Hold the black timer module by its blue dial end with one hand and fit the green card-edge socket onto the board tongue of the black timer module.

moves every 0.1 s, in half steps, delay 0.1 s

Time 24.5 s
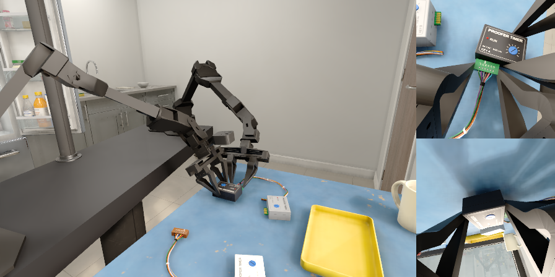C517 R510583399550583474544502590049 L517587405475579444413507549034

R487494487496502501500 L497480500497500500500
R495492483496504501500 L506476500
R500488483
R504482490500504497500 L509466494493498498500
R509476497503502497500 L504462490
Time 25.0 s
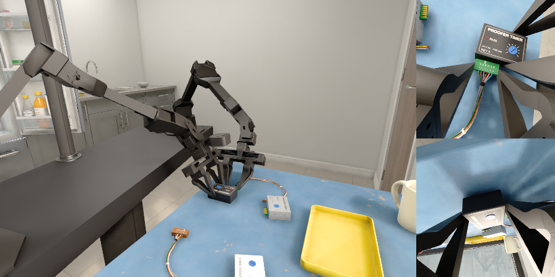C517 R507585400549583472543505590049 L514589405473579446414505550034

R508476500504500496500 L504462490492500497500
hold
R511474500 L506460489
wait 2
R511466531509494492500 L476452473484508501500
R513456560513486487500 L450446457477516503500
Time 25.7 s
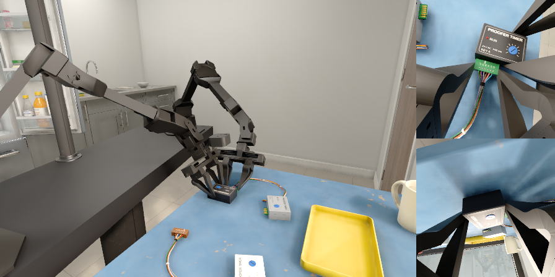C517 R507585400548583472543505590049 L514589405473579445414505550034

R513446582519482485500 L433442448476522504500
R510440596520478483500 L416440439480526505500
R506440600520478483500 L408442436483526503500
hold
L400444438484514501500
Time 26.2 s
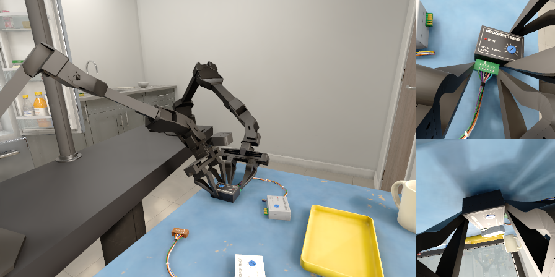C517 R509584400550583474543503590049 L516588405468576443417506555034

L396444439484506501500
hold
L393444442487510501500
hold
R491444603516478485500 L398444446
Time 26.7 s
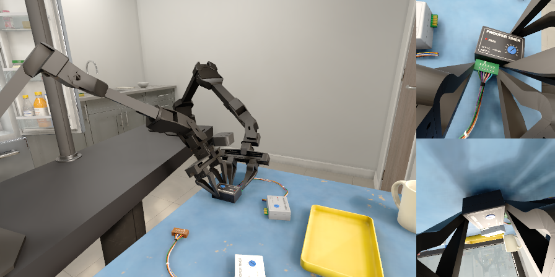C517 R510584399550583474543503590049 L516588404471575441415507552034

R489454583511482489500 L414450455490512501500
R488466559507488493500 L435456465490510501500
R488472539504492496500 L455464477490506501500
R488476520500498497500 L475470485490502501500
R489484503499502499500 L492474494493500501500
R493488490497504500500 L508476500496498499500
R499488487 L517476503
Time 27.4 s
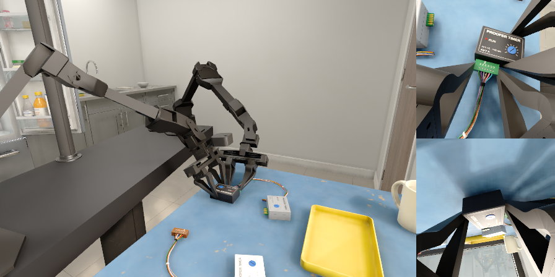C517 R508585399549583473543505590049 L515588404469574441415506552034

R503484486 L520472500
R506478494500502497500 L517468497494496497500
R506474503503500494500 L510464493493498498500
R507474504
L510462493
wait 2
R506474506504500496512 L510462493494498497511
hold
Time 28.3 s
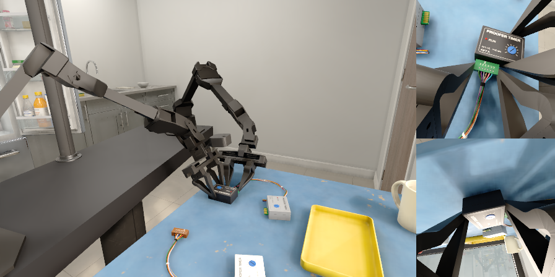C517 R507585399548583472543505590049 L514589404469574441415506552034

hold
R508472506
hold
R508472506503500494500
R504462507 L507452493
R498442510503498494500 L511434500
R491416517 L515410510492500497503
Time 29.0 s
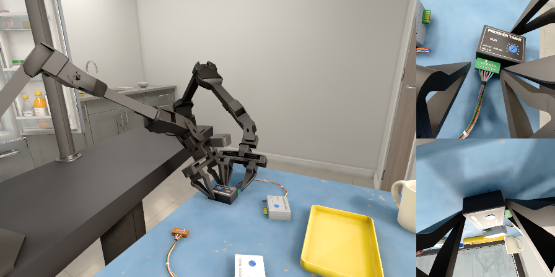C517 R507585399548583472543506590061 L514589405469575441415506552045

R488384528507496493500 L524386519
R481364535509498492505 L529370527490498496518
R474352539 L532360536
R474362536 L528372532
R484390529 L520400520
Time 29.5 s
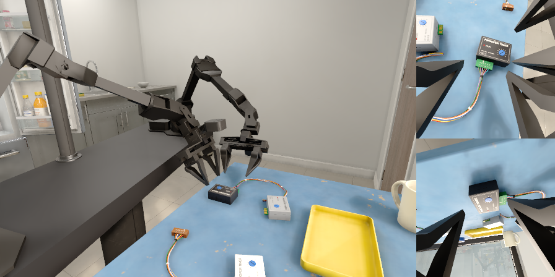C517 R503573401548583472543506590066 L516577410469574441415506552066

hold
R504444513
hold
hold
hold
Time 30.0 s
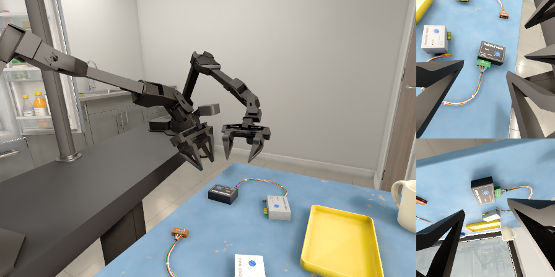C517 R500565404548583472543506590066 L518570413469574441415506552066

hold
hold
hold
hold
hold
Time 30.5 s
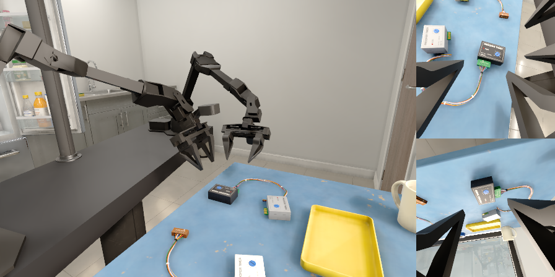C517 R500565404548583472543506590066 L518570413469574441415506552066

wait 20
L506456494
done
